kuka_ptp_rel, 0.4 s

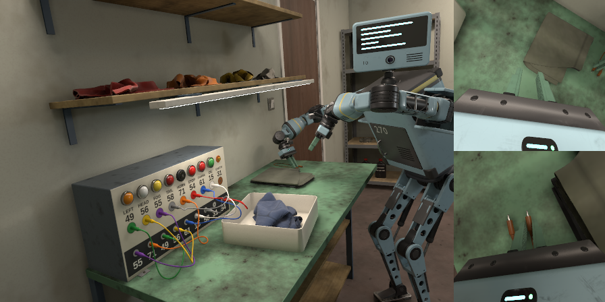R joints 99 66 -96 76 121 -81 -117, 444 -416 17, -27 49 -83, 87 49 0, 13. L joints 132 18 -103 111 69 -63 72, 506 -34 212, 50 -29 -82, -50 -87 1, 30. Torso joints 422. Base. Camera 1185 1419 560, -17 -96 -20, -98 19 -10

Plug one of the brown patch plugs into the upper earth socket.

R: PTP_REL {A1 0.43, A2 0.35, A3 0.25, A4 0.52, A5 -0.09, A6 -0.48, A7 0.47}
R: GRIP(0.0)
L: PTP_REL {A1 -0.01, A2 -0.27, A3 -0.02, A4 -0.44, A5 1.25, A6 -1.28, A7 1.06}
